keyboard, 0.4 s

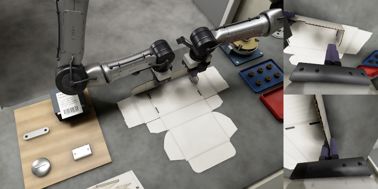R 87 824 573, 0 100 0, -42 0 91, 3. L 223 769 581, 0 100 0, 91 0 42, 0. Base. Camera 866, 2 85 52, 100 -2 0

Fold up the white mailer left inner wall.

R> r7 w3 z27 L> d41 r3 w18
